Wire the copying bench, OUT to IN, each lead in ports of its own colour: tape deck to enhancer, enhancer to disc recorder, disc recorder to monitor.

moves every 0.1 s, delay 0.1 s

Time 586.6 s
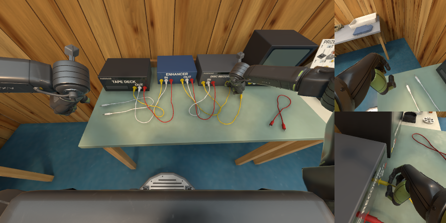C554 R590618383480584550596526495000t518536607i521553608m506545563r490543556l478542551e602541296 L411582325493591540598500518007t517469606i518437608m506456574r490460566l478461560e378515278 E500554

R496497505
hold
hold
hold
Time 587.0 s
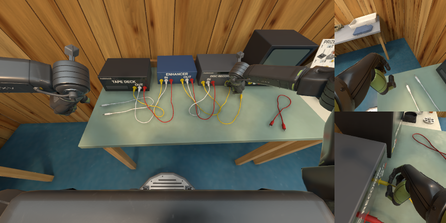C554 R590618384480584550596526495000t518536607i521553608m506545563r490543556l478542551e602542297 L411582325493591540598500518007t517469606i518437608m506456574r490460566l478461560e378515277 E500554

hold
hold
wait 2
R498498499
R500499498500500500500
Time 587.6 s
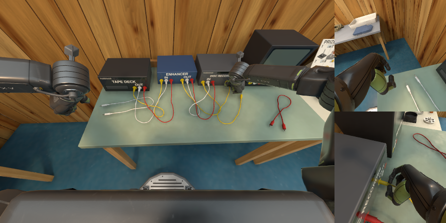C554 R590618384479584550596526496000t518537607i522553609m506545563r490543556l478542551e602541296 L411582325493591540598500518007t517469606i518437608m506456574r490460566l478461560e378515277 E500554

R501499496
R500499495
hold
hold
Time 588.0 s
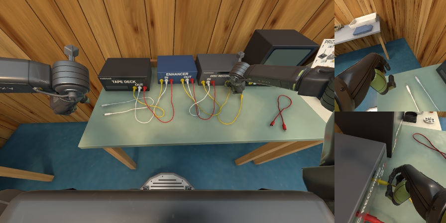C554 R590618383479584550596526496000t519537607i522553609m506545563r490543556l478542551e602541295 L411582325493591540598500518007t517469606i518437608m506456574r490460566l478461560e378515277 E500554

hold
Rt500508496i499491494m500499501r500500501l500500501
R501499495t499503498i498497496m500499505r500498503l501498502
R501496494t499497499i497506498m500500506r500499505l501498505
R501492492t499494501i497509499m500499508r500498505l501498507
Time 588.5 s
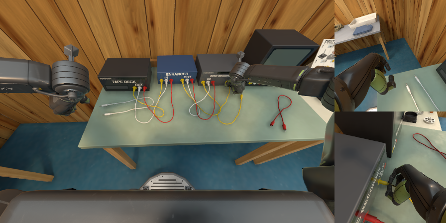C554 R590617382479584550596526496000t518537606i520554607m506544567r490541559l479540553e603541295 L411582325493591540598499518007t517469606i518437608m506456574r490460566l478461560e378515277 E500554

R501484493500501499500t499493500i498510500m500499507r500499504l500499506
R501477494500502498500t500496500i499505500m500499504r500500502
R505477487498506495500m500500502r500500502
R510484477496511492500m500500501r500500502l501500501e500487498
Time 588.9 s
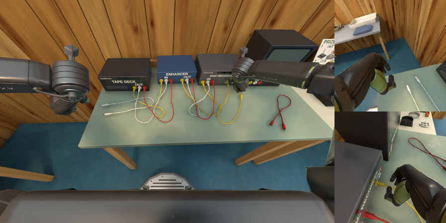C554 R591609379485585550597522491007t518531606i518563607m506543573r490541563l478539559e605537293 L411582325493591540598499518007t517469606i518437608m506456574r490460566l478461560e378515277 E500554

R512491472495513491500r500500502e499489499
R511496471494514491500r500500502
R511501471494514491500
R511504473494514492500
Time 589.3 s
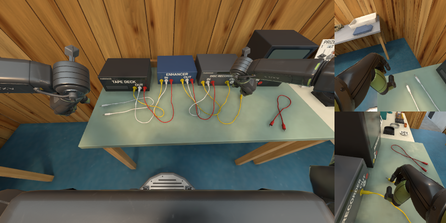C554 R597608366507590544595507470007t518531606i518563607m506543574r490541565l479539559e604534293 L411582325493591540598499518007t517469606i518437608m506456574r490460566l478461560e379515277 E500554

R508511481495510494500
R505516489497505497500
R502511494498502499500
R500503497499501499500
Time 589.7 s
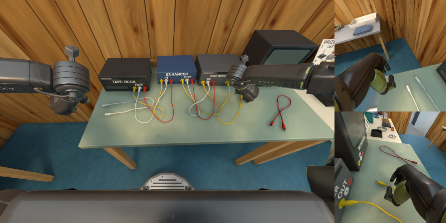C554 R600613360516591537592500460007t518531606i518563607m506543574r490541565l479539559e603536295 L411582325493591540598500518007t517469606i518437608m506456574r490460566l478461560e378515277 E500554

R500499499
hold
hold
R504507502
R507515505
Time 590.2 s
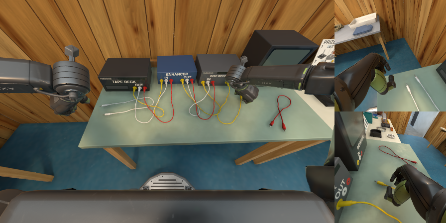C554 R600613360517591537591500460007t518531606i518563607m506543574r490541565l479539559e603537295 L411582325493591540598499518007t517469606i518437608m506456574r490460566l478461560e379515277 E500554

R508519505
R507518504
R504515502
R502510500
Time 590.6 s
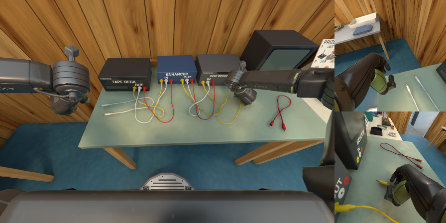C554 R604622363517591537591499460007t518531606i518563607m506543574r490541565l479539559e601542297 L411582325493591540598499518007t517469606i518437608m506456574r490460566l478461560e378515277 E500554

R500505499
hold
R500500499500500501500t499500501i500500501
hold
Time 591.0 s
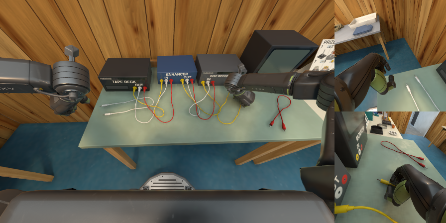C554 R604624363517591537591500460006t518531606i518563607m506543574r490541565l479539559e601543297 L411582325493591540598499518007t517469606i518437608m506456574r490460566l478461560e379515277 E500554

hold
Rt499505500i500495500
R500501499
Rt500504500
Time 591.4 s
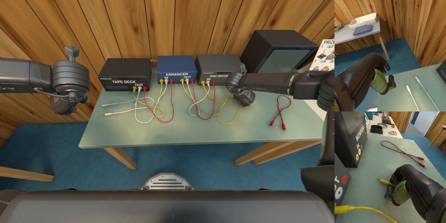C554 R604624363516591537591500460002t518535606i518559608m506543574r490541565l479539559e601542297 L411582325493591540598499518007t517469606i518437608m506456574r490460566l478461560e379515277 E500554

Ri501495500
hold
Rt500496500i501496500
Rt500498500i499500500
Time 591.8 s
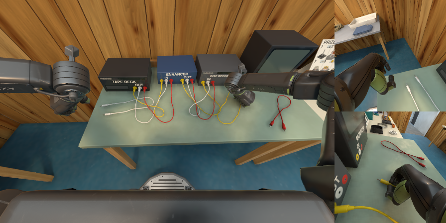C554 R604624363516591537591500460000t518536606i519555608m506543574r490541565l479539559e601543297 L411582325493591540598499518007t517469606i518437608m506456574r490460566l478461560e379515277 E500554

Rt500501499i500499499m500500499r500500499l500500499
Rt500505498i500496498m500500497r500500497l500500497
Rl501500497
R500498499m500500497r500500497
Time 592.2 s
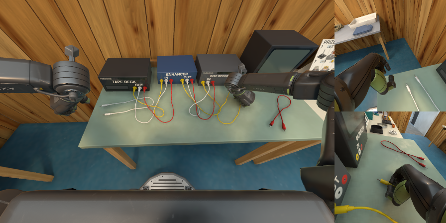C554 R604624363516591537591500460000t518536605i519554607m506543572r490541563l479539557e601543297 L411582325493591540598499518007t517469606i518437608m506456574r490460566l478461560e379515277 E500554

R500493499t500504499m500500497r500500497l501501497
R500486499m500500497
R500479499t500502500i500498500m500500497r500500497
R505475501501498501500m500500497r500501498l500501499
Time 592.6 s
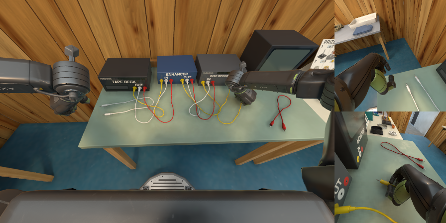C554 R604619363516591537592500460000t518537606i519554607m506543568r490540560l479540554e602540296 L411582325493591540598500518007t517469606i518437608m506456574r490460566l478461560e378515277 E500554

R512474504503494503500m500501499
R520480507504491505500r499501500
R525490510505488507500r499500501l500500501
R528497512506487508500
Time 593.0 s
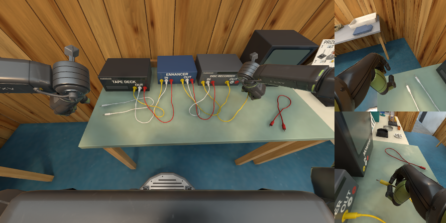C554 R611611366504590543596509472000t518536606i519554608m506544567r490541559l479541554e610537288 L411582325493591540598499518007t517469606i518437608m506456574r490460566l478461560e379515277 E500554

R529499512506486509500
R527502513505487509500t500503499i500497499
R525508516504488508500t500504498r500501499l500500499
R519513517503491506500i501496498m500500499r500501498
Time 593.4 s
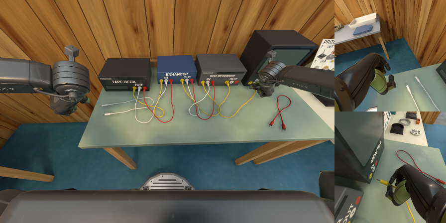C554 R622613373483586549597523492000t518536606i519553608m506544567r490541560l479540554e616540281 L411582325493591540598499518007t517469606i518437608m506456574r490460566l478461560e378515277 E500554

R510515514502496503500t501505498i501495497m500500498l500501498
R502513509t501506498m500500497r500501498l500501498
R499505504t501505498i501496498r500501498
Rt500503499i500497499r500500499
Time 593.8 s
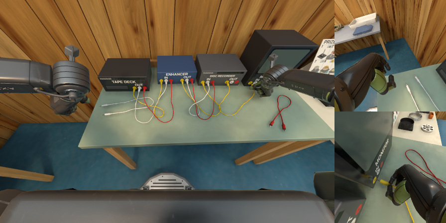C554 R625618378479585549596526496000t518537606i519553608m506544564r490543557l478541552e614543283 L411582325493591540598500518007t517469606i518437608m506456574r490460566l478461560e378515277 E500554

Rm500500502r500499501l501499501
Rr500499502l501499502
Rm500500503r500499502
Rr500500502
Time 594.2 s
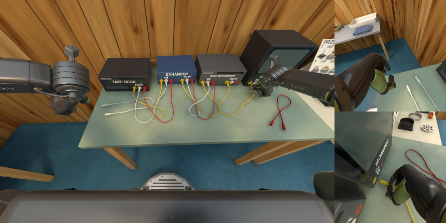C554 R625618378479584549596526496000t518537607i519553608m506544566r490541559l479540554e614543284 L411582325493591540598500518007t517469606i518437608m506456574r490460566l478461560e378515277 E500554

R499499499500499500500
hold
hold
R500500500500498500500
R500501500500496500500
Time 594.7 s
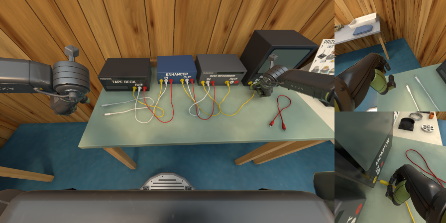C554 R625618378478584549596526497000t518537607i519553608m506544567r490542560l479540554e614544283 L411582325493591540598500518007t517469606i518437608m506456574r490460566l478461560e378515277 E500554

R500501502
R500499503
R499498504
R499498504
